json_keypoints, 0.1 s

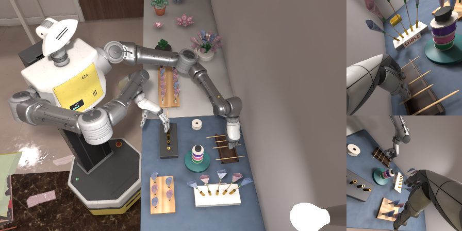R 443 151 279, 27 -36 -89, 86 51 5, 104, tips 9 -10 133, 25 112 135, 7 113 135, -11 113 131. L 695 437 61, -10 7 -99, -76 63 12, 4, tips 17 -36 123, 19 -66 124, 6 -47 80, -11 -44 71. Base. Camera 1070 -346 1397, -43 43 -79, 73 68 -3
{"right": {"points": [410.3, 194.1, 385.8, 389.4, 119.4, 275.3, 495.6, 182.5, 281.8], "thumb": [8.8, -10.0, 133.1], "index": [24.9, 112.3, 134.9], "middle": [6.5, 112.7, 135.3], "ring": [-11.4, 113.1, 131.3]}, "left": {"points": [706.2, 428.9, 179.8, 685.6, 445.0, 62.0, 703.7, 430.0, 59.2], "thumb": [17.3, -36.4, 122.7], "index": [18.7, -65.9, 124.4], "middle": [6.3, -46.8, 79.9], "ring": [-11.2, -43.8, 70.9]}, "base": [0.0, 0.0, 0.000]}

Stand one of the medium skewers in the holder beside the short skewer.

{"right": {"points": [410.6, 194.1, 385.8, 389.6, 119.5, 275.2, 495.9, 182.5, 281.8]}, "left": {"points": [706.5, 428.0, 158.0, 685.9, 444.1, 40.3, 704.1, 428.9, 37.4], "thumb": [17.1, -36.3, 122.6], "index": [18.6, -65.8, 124.3], "middle": [6.2, -46.8, 80.1], "ring": [-11.1, -43.6, 70.7]}, "base": [0.0, 0.2, 0.000]}
